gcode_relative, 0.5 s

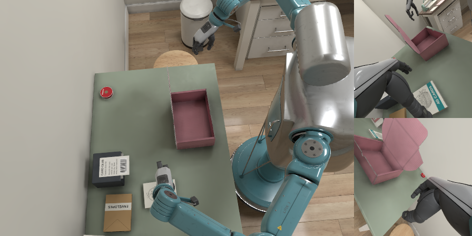R 468 -230 154, 0 0 -100, 82 57 0, 27, tips 15 18 124, 15 75 125, 7 44 74. L 498 356 127, -1 -1 -100, -43 90 0, 96, tips 15 20 119, 21 -110 122, 4 -111 122. Base. Camera 375 588 1143, 12 -43 -89, -98 -20 -4

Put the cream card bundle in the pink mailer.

T1 G91 G1 X0.0 Y0.0 Z0.0 A0.0 B0.0 C0.0 S27.4
T2 G91 G1 X33.6 Y10.9 Z-46.7 A0.1 B0.2 C-6.1 S96.0
T2 M100 (thumb) 0.0 -1.6 2.1
T2 M100 (index) 1.0 -4.6 -1.7
T2 M100 (middle) 0.0 -2.6 0.2
